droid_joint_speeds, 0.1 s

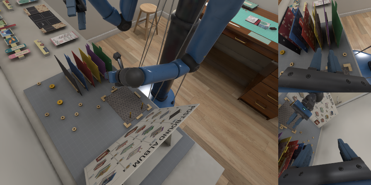R joints 23 6 139 67 -107 64, 448 -159 364, 48 76 -45, 39 28 88, 75. L joints -11 -2 109 50 -91 89, 415 -25 135, 2 -78 -62, -94 20 -29, 22. Torso joints 717. Base. Camera 651 391 670, -43 -37 -82, -74 67 8

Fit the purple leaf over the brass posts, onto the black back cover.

[0.01, 0.00, 0.00, 0.01, 0.00, 0.00, 0.20, -0.28, -0.06, -0.19, 0.48, 0.47, 0.91, 0.77, 0.000, 0.000, 0.000, 0.00]
